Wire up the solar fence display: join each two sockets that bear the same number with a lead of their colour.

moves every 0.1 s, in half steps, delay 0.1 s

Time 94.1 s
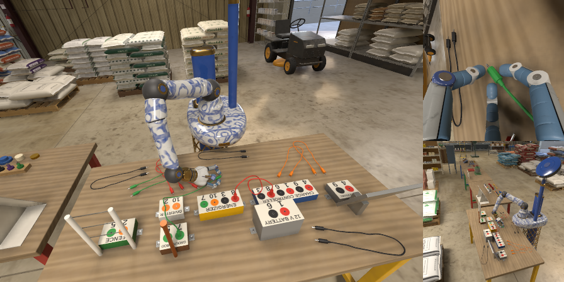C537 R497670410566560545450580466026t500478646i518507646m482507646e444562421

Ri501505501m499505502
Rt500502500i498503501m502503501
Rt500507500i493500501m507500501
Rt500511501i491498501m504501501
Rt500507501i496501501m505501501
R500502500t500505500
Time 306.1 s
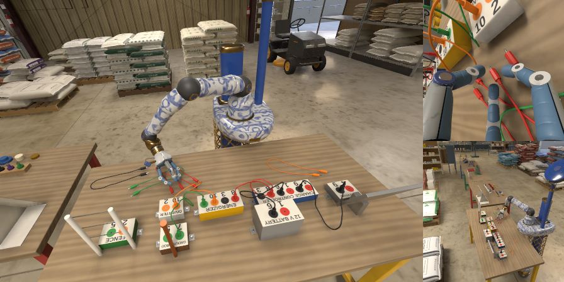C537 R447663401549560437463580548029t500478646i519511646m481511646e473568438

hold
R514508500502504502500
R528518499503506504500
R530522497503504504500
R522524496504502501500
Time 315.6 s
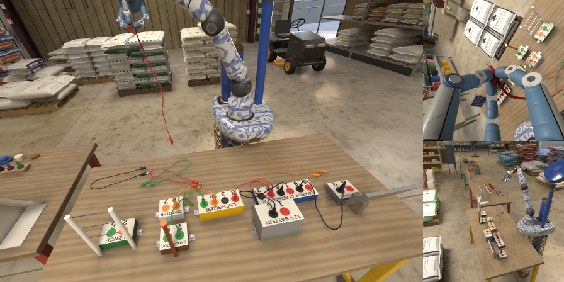C537 R439506416508560421494580560008t500490645i512505646m488503646e501514472

hold
hold
hold
hold
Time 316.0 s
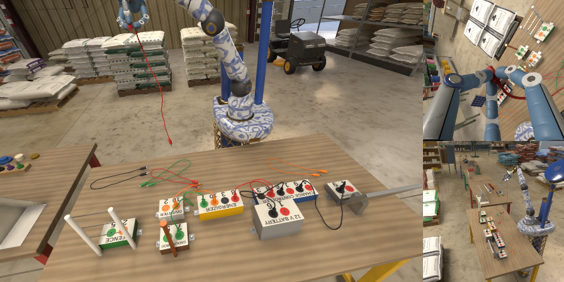C537 R439506416508560421494580560008t500490645i512505646m488503646e501514472

Rt500503499
hold
hold
hold
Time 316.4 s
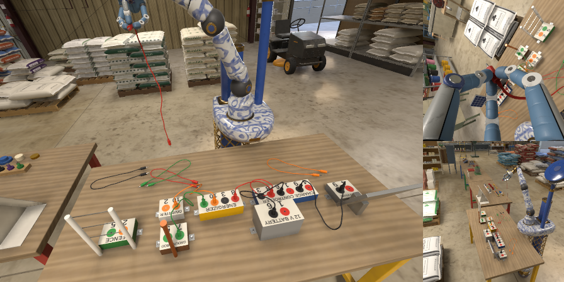C537 R439506416508560421494580560008t500490645i512505646m488503646e501514472

Rt500503498
hold
hold
hold
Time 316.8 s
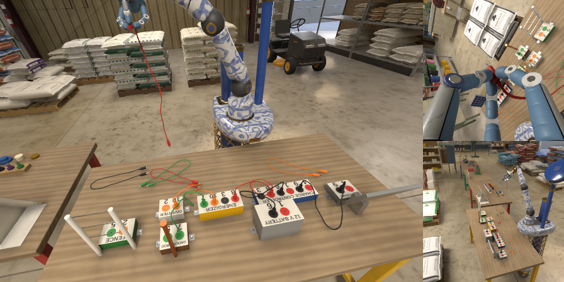C537 R439506416508560421494580560008t500490645i512505646m488503646e501514472

hold
hold
hold
hold
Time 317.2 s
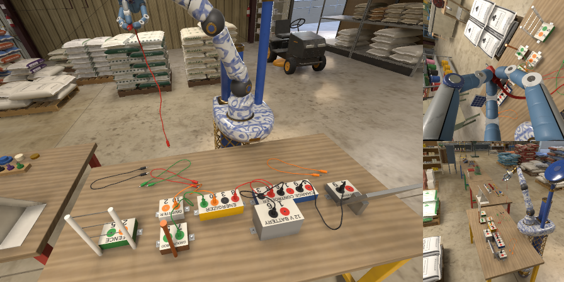C537 R439506416508560421494580560008t500490645i512505646m488503646e501514472

hold
hold
Rt500503499
hold
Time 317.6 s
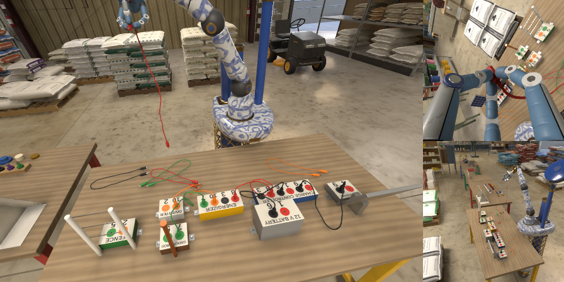C537 R439506416508560421494580560008t500490645i512505646m488503646e501514472

hold
hold
hold
hold
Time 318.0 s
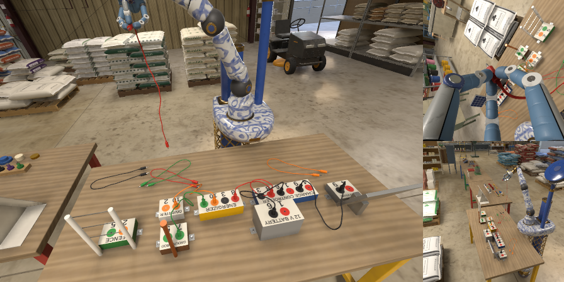C537 R439506416508560421494580560008t500490645i512505646m488503646e501514472

hold
hold
hold
hold
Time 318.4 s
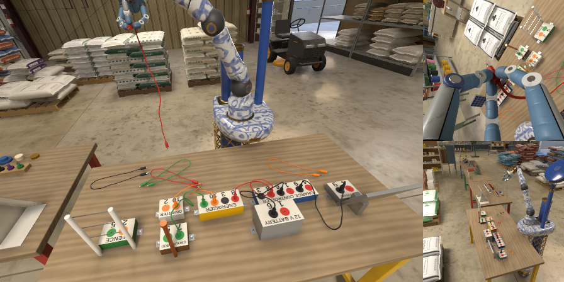C537 R439506416508560421494580560008t500490645i512505646m488503646e501514472

hold
hold
hold
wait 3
R508502497
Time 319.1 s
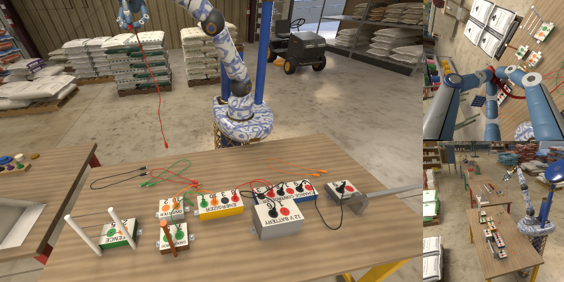C537 R439506416508560421494580560008t500490645i512505646m488503646e501514472

R519508495500498500500
R537516490500494500500
R548524486502492500500
R558528484502490500500m512496493
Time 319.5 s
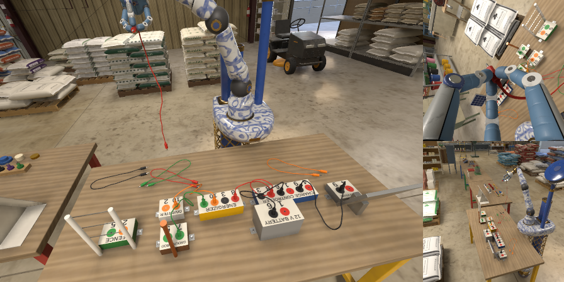C537 R443508415510560420493580559008t500490645i512505646m488503646e506512472

R564530483502490502500
R566532483502490502500
R564532483502488502500m512497494
R564532483502488500500
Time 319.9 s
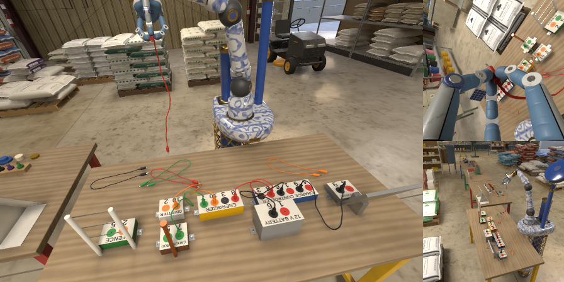C537 R456515411515560422488580559008t500490645i513504646m488503645e520507479

R564532483502490500500
R564530485500490500500
R564530485500490500500
R564530483500490500500
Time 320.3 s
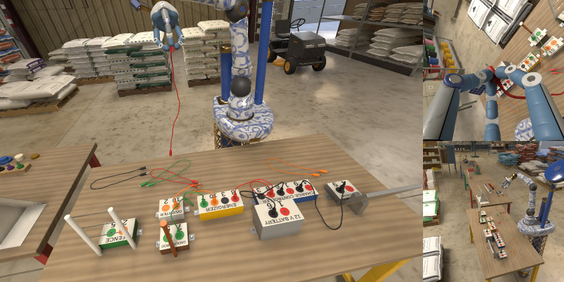C537 R470522408522560423484580558008t500490645i513504646m488503645e526505492

R564532481500488500500
R564534483500488500500
R564536483500488500500e512502524
R566542481502486500500i488496494
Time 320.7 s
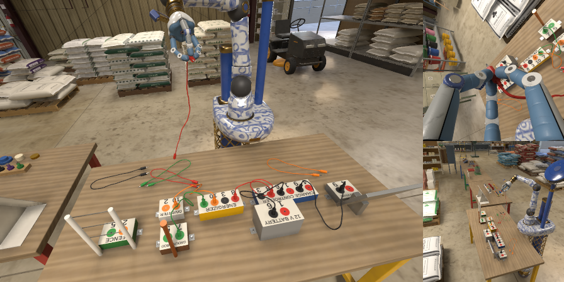C537 R484529404528560425479580556008t500490645i513504646m488503645e529505502

R563550479502484500500
R563558477502482500500
R563562477500480502500
R565564477500480500500
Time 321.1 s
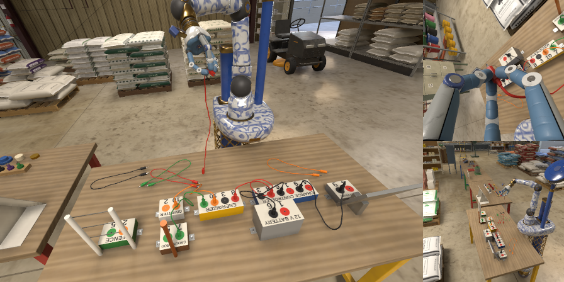C537 R498540400536561429473579554008t500490645i513504646m488503645e530505504

R567564476500480500500
R565566475501480504500
R564568471500478510500
R561570463502478522500
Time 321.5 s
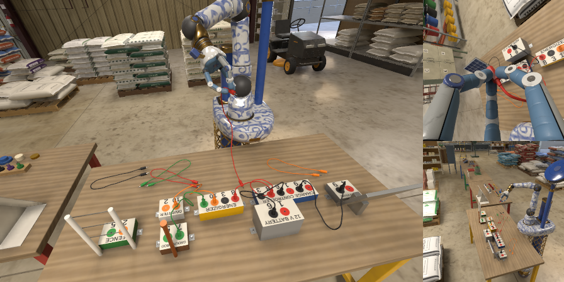C537 R513554395546562436464579550008t500490645i513504646m488503645e530505502

R561574453504480538500
R561580443509478555500
R558584435511476565500
R557582431514472569500
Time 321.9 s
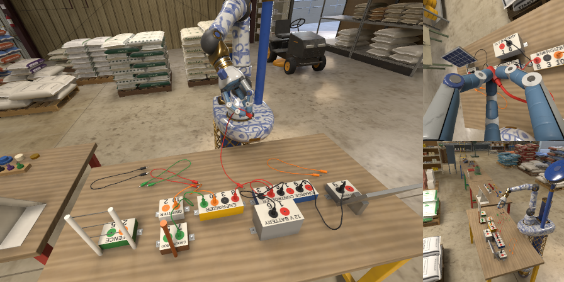C537 R526571385537575446437563544008t500490645i513504646m488503645e530505494

R559582431516470568500
R559582429520470568500
R559584427524468567500
R559586427527468564500
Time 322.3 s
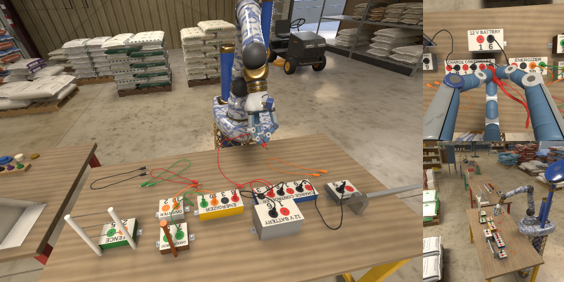C537 R538590371506592461407519531008t500490645i513504646m488503645e535507473

R557586429529468562500
R557586431532468559500e598598372
R554584434533470553500
R546580446530476544500
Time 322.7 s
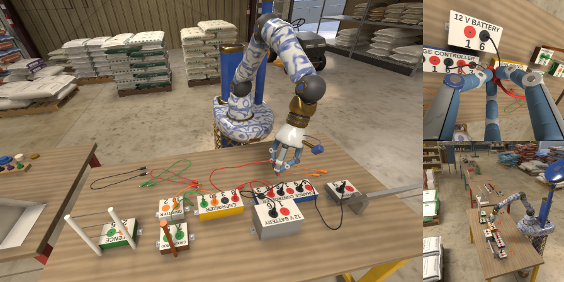C537 R550609357470593480404471505008t500490645i513504646m488503645e552522444

R530572460523484531500
R517564479513490518500t501503498
R509558490t501503498
R502548498500498502500t501503498
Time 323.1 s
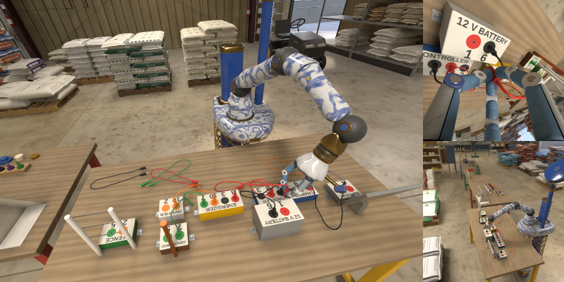C537 R557625349450586491415449485008t500490645i513504646m488503645e565545428

R498542500t501503499
R500532500t501503499m511497495
R500520500t501503499
Rt501503498
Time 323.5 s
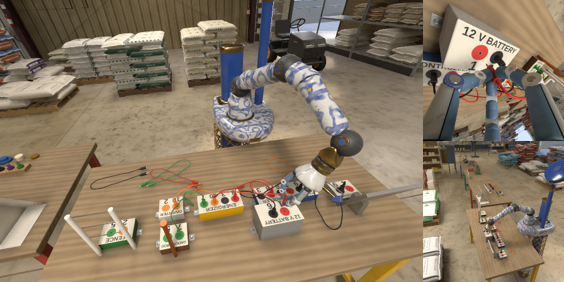C537 R557634348449586491416449485008t500490645i513504646m488503645e567550426

Rt501503498
Rt501503498m512497494
Rt501503499
Rt501503499
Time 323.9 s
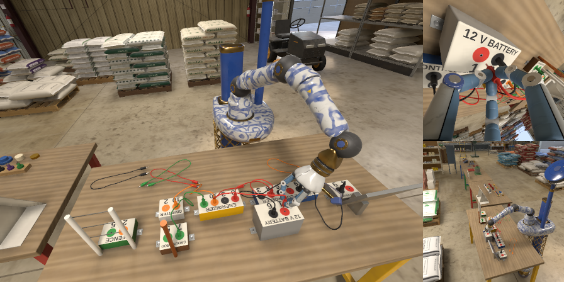C537 R557635348449586491416449485008t500490644i513504646m488503645e567550426

R500500500t501503499
R502504500
R506510497498500502500
R509514494t501503498
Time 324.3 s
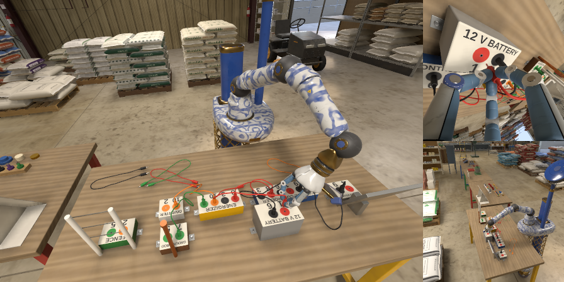C537 R558635348450586491416449485008t500490645i513504646m488503645e567550426

R509516494t501503498
R506512497t501503499
R502510500t501503499
R500510500t501503499
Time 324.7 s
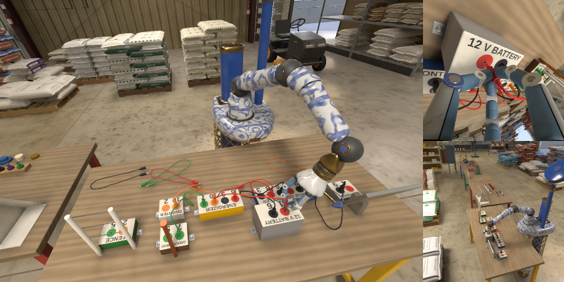C537 R559639347449585490416448485008t500490645i513504646m488503645e568553424

R500510500t501503498
R500506500t501503498
Rt501503499
Rt501503499
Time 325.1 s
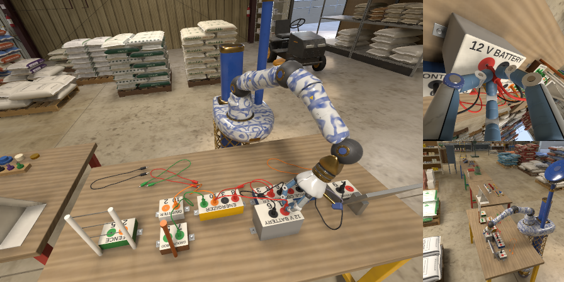C537 R559640347449585490416448485008t500490644i512505646m488503645e568554424

Rt501503499
Rt501502499
R498504500t501502499
R498508500t501502499
Rt501502499
Rt501502499
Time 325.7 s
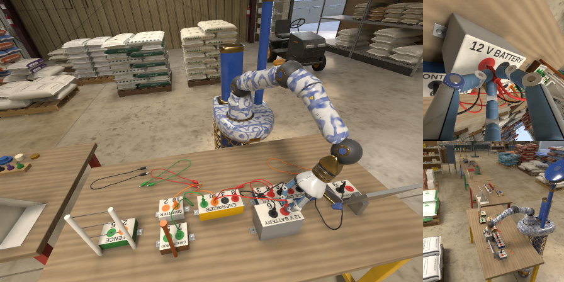C537 R559641347449585490416448485008t500490644i512505646m488503645e568554424

Rt501502499
Rt501502499
Rt501502499
R500498502t501502499
R501488504t501502500
R511472514500498500500t501502499
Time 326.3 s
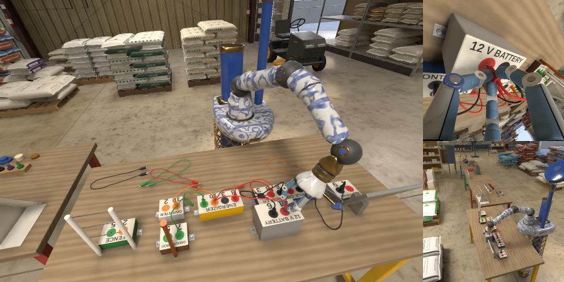C537 R559640347449585490416448485008t500490644i512505646m488503645e568554424

R523458531500496500500t501503499
R542456554500490500500t501503499
R559460571502486498500t501503499
R569470586502478498500t501503499
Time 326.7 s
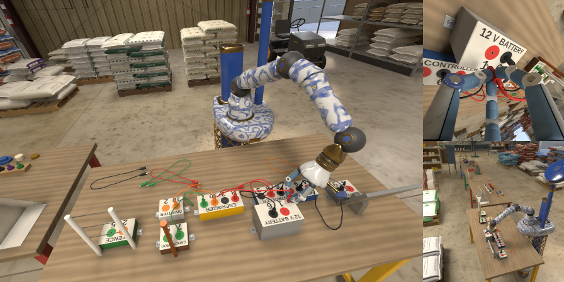C537 R564633354449585488417448482008t500490645i512505646m488503645e570545431

R575482595501470496500t501503498
R576492599501464496500t501503498
R576500599500460498500t501503498
R573514593500458500500t501503499e508464561
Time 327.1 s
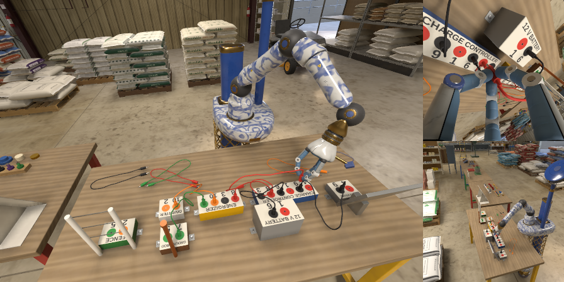C537 R580629373455587478421450464008t500490645i512505646m488503645e574531447

R570530588498458502500t501502499e515478550
R562552579498458502500t501503499
R555570572496458503500t501503499
R542574558497466505500t501503499
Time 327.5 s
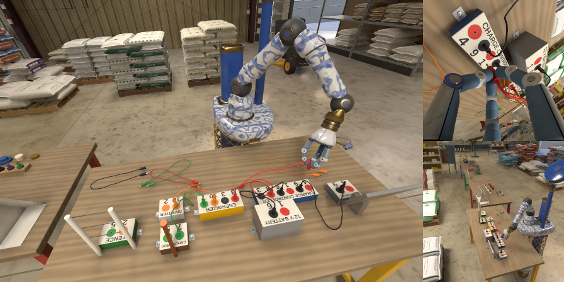C537 R595635392464586463437449442008t500490645i512505646m488503645e578526458

R532566543496474503500t501503499
R520548523498484502500t501503498i488495493
R508530511500492500500t501503498
R503514504t501503499
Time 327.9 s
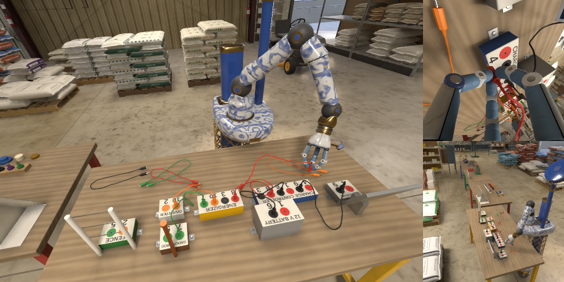C537 R602649401469584454451445432008t500490645i512505646m488503645e587531463

Rt501503499
Rt501503499i488496494
Rt501503498
Rt501503498
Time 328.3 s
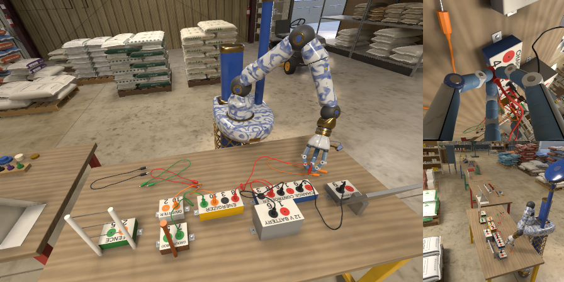C537 R603651402471584454451446432008t500490645i512504646m488503645e588532463

Rt501503499
R502514498t501503499
R505540495t501503499
R505552495t501503498
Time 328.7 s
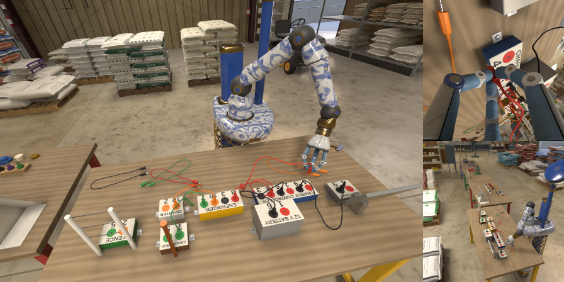C537 R603652401471584454451446432008t500490645i512504646m488503645e589532463

R502546498t501503498
R498534498t501503498
R495524495t501503499
R495518495t501503499
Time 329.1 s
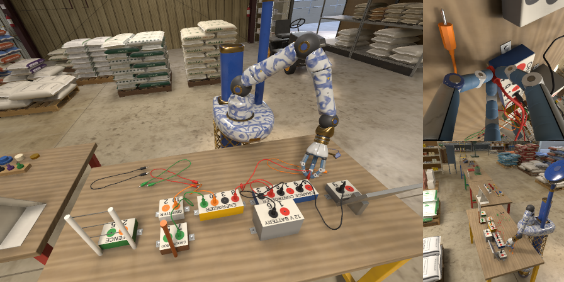C537 R603662401470584454451445432008t500490645i512504646m488503645e594540461

R497512496t501503499
R500508498t501503499
Rt501503499m511497495
Rt501502499
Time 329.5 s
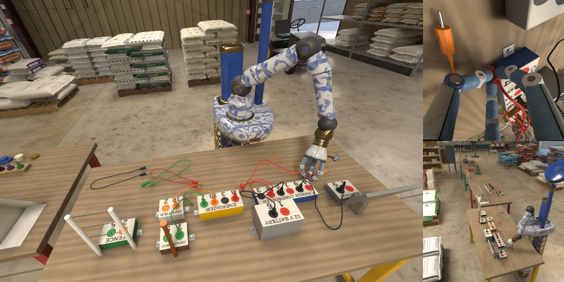C537 R603664400471584454451445432008t500490645i512505646m488503645e596542460

Rt501502499
Rt501502499
R497502496t501500500i491497496m509498497
R495498495t501499500i493498497m507499497
R492498491i494499498m506500498
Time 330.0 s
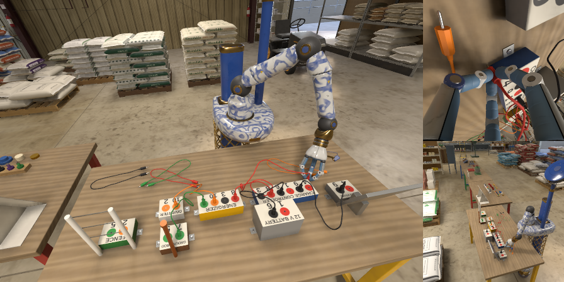C537 R603664400471584454451445432008t500490645i512505646m487503646e596542460

R492500489t500499500i495499498m505501498
R490502488t500499501i496500499m504502499
R487504486i496501499m504503500
R487506484i497502499
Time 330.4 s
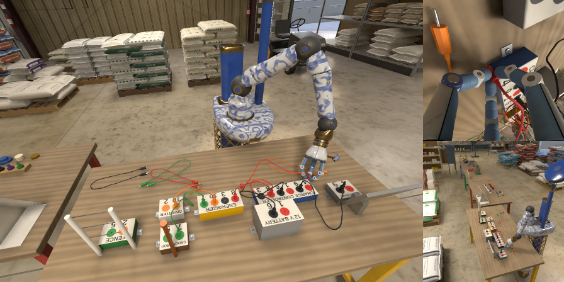C537 R602664399471584454452446431010t500488645i513503646m487502645e595541460

R485506482m503503500
R485506482
R484506480i498501500
Rt500502500
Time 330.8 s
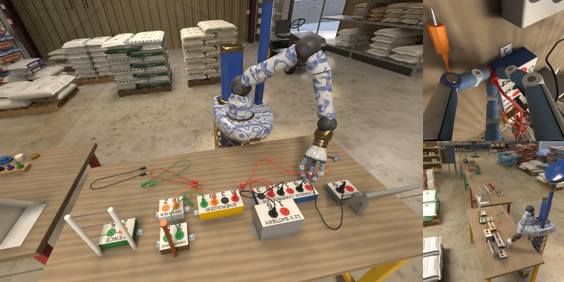C537 R602664398472584454451446431012t500485646i512505646m487505646e595541459

R483508483
Rm503501499
R485508482
hold
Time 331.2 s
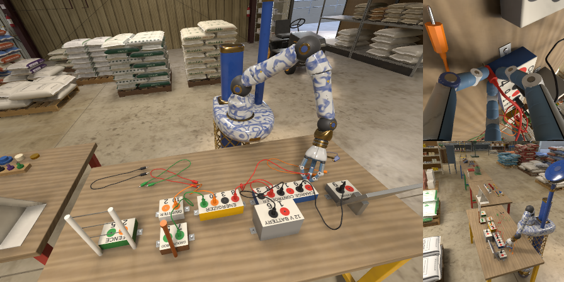C537 R602664398472585455451447431013t500483646i511506646m487505646e594541459

hold
Rt500505499i497499499m504500499
Rt500508498i494497497m508498497
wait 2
Rm507499497
R485508484
R485506484
R487504486
R487502486
R487500486
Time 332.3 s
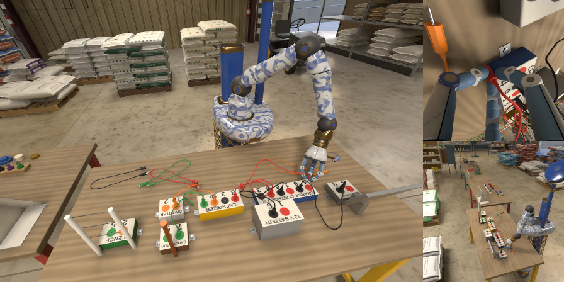C537 R602664398472585455451447431012t500483646i510505646m488504646e594541459

R488500488t500509497i493497496m509498496
R488502490t500511496m510498495
R490502491t500512496i491496495m511497495
R493500495
